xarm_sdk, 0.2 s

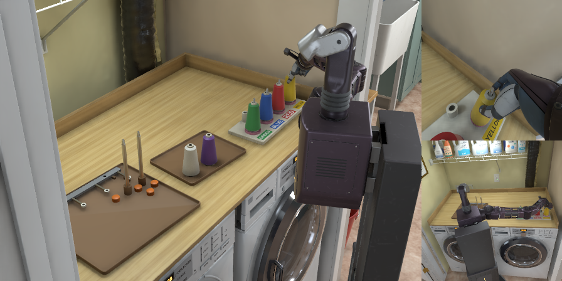R 184 -803 117, 40 -7 -91, -14 -99 2, 20, tips 14 16 104, 13 60 106, 5 38 53, -9 36 47, -18 35 43. Base. Camera 107 1213 1054, 16 -84 -52, -98 -19 0
arm.set_servo_cartesian([183.5, -802.6, 117.3, 179.0, -24.2, -7.5])
arm.set_gripper_position(213)
arm.move_thumb(14.5, 15.8, 104.4)
arm.move_index(12.7, 59.8, 105.5)
arm.move_middle(5.2, 37.5, 53.1)
arm.move_ring(-8.7, 36.0, 47.1)
arm.move_little(-18.3, 35.1, 42.7)
base.move(0.0, 0.0, 0.0)

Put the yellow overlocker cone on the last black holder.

arm.set_servo_cartesian([183.5, -802.9, 116.6, 179.0, -24.1, -7.6])
arm.set_gripper_position(52)
arm.move_thumb(14.0, 31.2, 100.7)
arm.move_index(14.6, 44.9, 102.2)
arm.move_middle(5.2, 37.5, 53.0)
arm.move_ring(-9.0, 35.5, 46.7)
arm.move_little(-17.8, 34.3, 43.3)
base.move(-0.1, 0.0, 0.0)
